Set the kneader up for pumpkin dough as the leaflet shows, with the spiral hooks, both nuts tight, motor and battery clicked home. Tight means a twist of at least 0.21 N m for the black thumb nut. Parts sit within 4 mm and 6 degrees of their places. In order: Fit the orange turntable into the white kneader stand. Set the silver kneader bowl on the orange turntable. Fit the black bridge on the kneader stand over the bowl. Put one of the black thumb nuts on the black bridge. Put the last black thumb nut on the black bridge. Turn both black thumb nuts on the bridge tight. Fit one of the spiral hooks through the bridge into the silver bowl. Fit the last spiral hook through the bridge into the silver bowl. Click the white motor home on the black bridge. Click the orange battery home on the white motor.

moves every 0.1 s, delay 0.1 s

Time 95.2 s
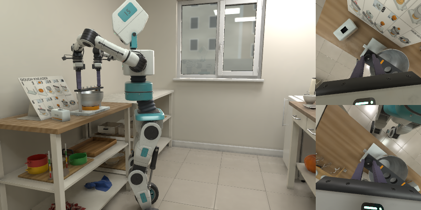C509 R384539717500600500511500401031e399475790 L364540658500600500466500594029e404463594

R500500502500554500500 L501500499499551500500
R500500502500554500500e504491499 L501500499499551500500
R500500502501554500500 L501500499499552500500
R500500502501555500500 L501500499499552500500
R500500502501555500500 L501500499499552500500e498506498
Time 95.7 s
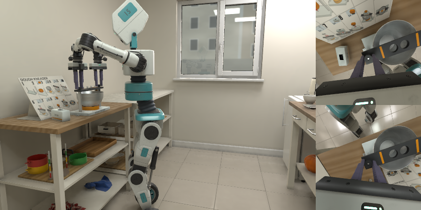C509 R384540717500600500422500437031e401471790 L364540658500600500559500581029e402469592

R500500502501554500500 L501500499500552500500
R500500502501554500500e504491499 L500500499500551500500
R500500502501554500500 L500500499500551500500
R500500502501554500500 L500500499500552501500
R501500502501554500500e505489499 L500500499500552501500
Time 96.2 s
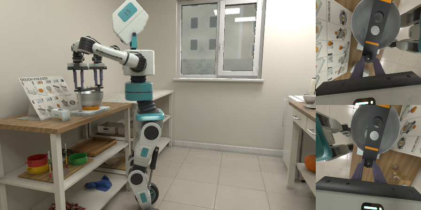C509 R383540717501600500406501533031e402467790 L365540658500600500600500498029e400473592

R501500502501554500500 L500500499500551500500
R501500502501554500500 L500500499500551501500e499504499
R501500502501554500500 L500500499500552501500
R501500502501554500500 L500500499500551500500
R501500501501555500500e505489497 L500500499500551500500
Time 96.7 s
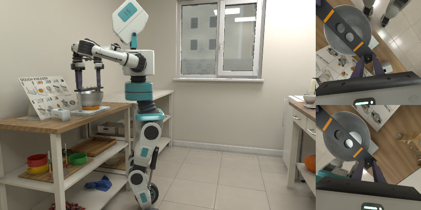C509 R383540717500600499477501597031e405463789 L365540658500600500555500416029e399477591

R501500501500555500500 L500500499500551500500
R501500501500554500500e506488496 L500500499500551500500
R501500501500553500500 L500500499500551500500
R501500501500554500500 L500500499500548500500
R500500501500554500500e506487495 L500500500500530500500
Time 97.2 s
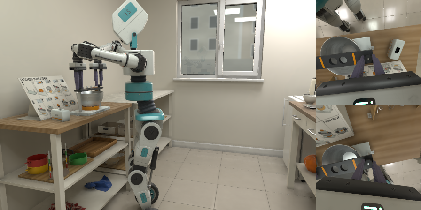C509 R383540717500600499563501577031e407457787 L365540658500600500471500404029e398481591

R500500501500550500500
R500500501500532500500
hold
hold
hold
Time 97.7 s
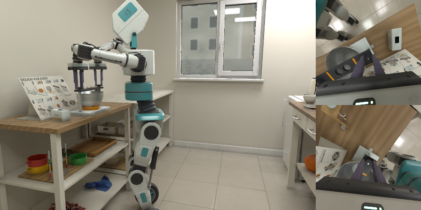C509 R384540717500600499599501510031e409453786 L365540657500600500439500420029e398482591

R500500501500500500510 L500500500500500500511
hold
hold
hold
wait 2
R500500500500488500500 L500500500501489500500
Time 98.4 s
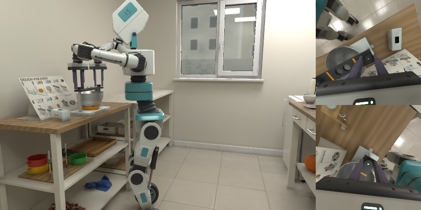C509 R383540717500600499600501510041e410453786 L365540657500600500439500420040e398482591

R500500500500468500500 L500500500501468500500e502494499
R500500500501454500500 L500500500500454500500
R500501500501449500500e494509503 L500500500500450500500
R500500500500449500500 L500500500500449500500
R500500500500449500500 L500500500500449500500
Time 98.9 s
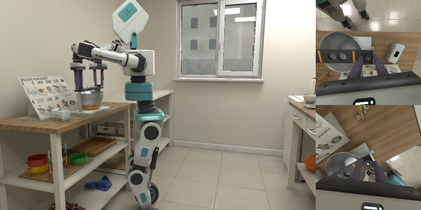C509 R383540717500600500576500565041e407457787 L365540657500600500495500400040e399479591

R500500500500449500500e496509503 L500500500500449500500
R500500499500449499500 L500500500500449500500
R500500500500449499500 L500500500500449500500
R500501500500449500500 L500500500500449500500
R500500500500449500500e497507502 L500499500501449500500e503490500
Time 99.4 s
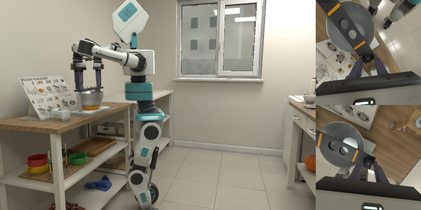C509 R383540717501600500490500599041e405462789 L365540657500600500579500439040e399476591

R501500500500449500500 L500499500501449500500
R501500500500449500500 L500500500500449500500
R500501500500449500500e497507501 L500501500500449500500
R499500500500449499500 L500500500500449500500
R500499500500449499500 L500500500500449500500
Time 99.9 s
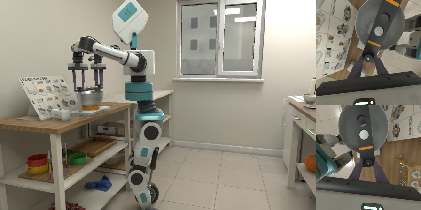C509 R384540717500600500412500548041e403467790 L365540657500600500595500531040e401472592

R500500500500449500500e498506501 L500500500500449500500e503489503
R500501501500449500500 L500500500500449500500
R500500500500449500500 L500499500500449500500
R500500500500449500500e497507500 L500500500500449500500
R500500500500449500500 L500500500500449500500
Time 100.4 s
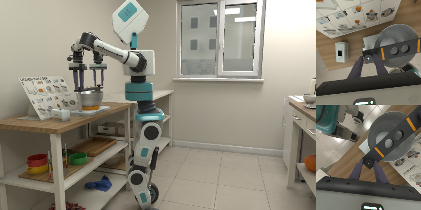C509 R383540717500600500410500455041e401471790 L365540657500600500529500596040e402467593

R500500500500449500500e499503500 L500499500500449500500
R500500500500449500500 L500500500500449500500
R500500499500449500500 L500500500500449500500
R500500500501449500500 L500500500500449500500
R500500500501449500500e497505499 L500500500499449500500e505486507
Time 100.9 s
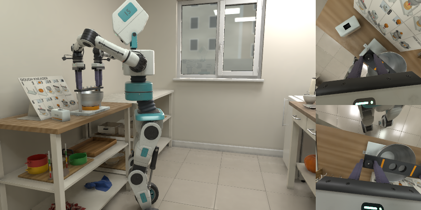C509 R383540717499600500486500401041e400474791 L365540657500600500438500578040e404462594

R500500500500460499500 L500500500500460500500
R500500500500481500500 L500500500500481500500
hold
R500500500500500500500 L500500500500500500500
hold
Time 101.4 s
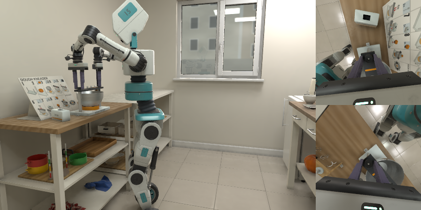C509 R384540717499600500540500408041e399476791 L365540657501600500406501533040e406458596

hold
hold
R500500500500500500460 L500500500500500500460
hold
hold
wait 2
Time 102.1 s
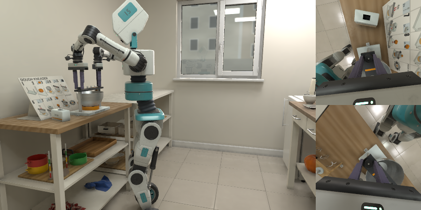C509 R383540717499600500540500408041e399476791 L365540658500600500406500533030e406458596

hold
R500500501501504500500 L501500499500504500500
R500500501501523500500 L501500499500522500500
R500500501501544500500e502492499 L501500499500541500500
R500500501501553500500 L501500499499551500500
